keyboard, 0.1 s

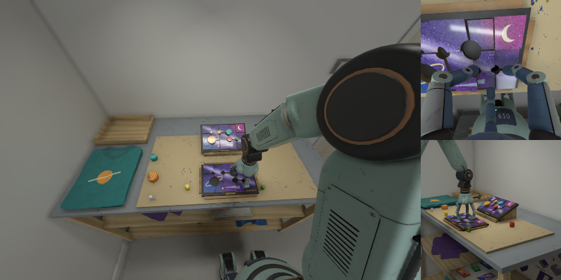R 155 612 320, 2 100 1, 87 -1 -50, 50, tips 0 -34 146, 28 17 146, -28 16 146. Base. Camera 678, 0 74 68, 100 0 0

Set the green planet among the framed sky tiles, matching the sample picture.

> d20 s7 e5 x6 thumb 0 4 1 index -1 -1 0 middle 1 -1 0
